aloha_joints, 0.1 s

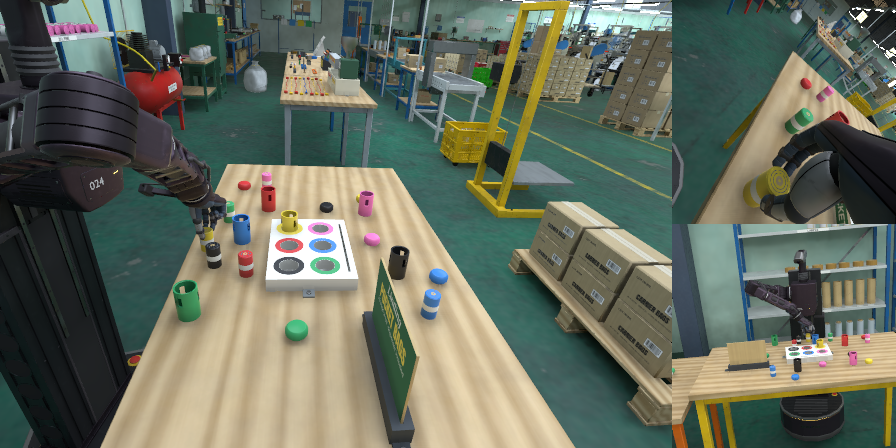R joints 114 28 -128 136 67 -22 28, 307 28 912, 0 0 -100, 1 100 0, 27, tips 13 18 105, 20 57 106, 5 58 106, -8 34 55, -18 33 50. Torso joints 623. Base. Camera 621 -672 1343, -3 88 -48, 100 7 7
[1.988, 0.494, -2.227, 2.378, 1.175, -0.389, 0.489, 0.33, 0.013, 0.018, 0.105, 0.020, 0.057, 0.106, 0.005, 0.058, 0.106, -0.008, 0.034, 0.055, -0.018, 0.033, 0.050, 0.623, 0.000, 0.000, 0.000]

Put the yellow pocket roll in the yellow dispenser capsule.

[1.992, 0.494, -2.227, 2.379, 1.180, -0.388, 0.487, 0.13, 0.013, 0.022, 0.105, 0.020, 0.053, 0.105, 0.005, 0.054, 0.106, -0.008, 0.034, 0.055, -0.017, 0.032, 0.050, 0.623, 0.000, 0.000, 0.000]
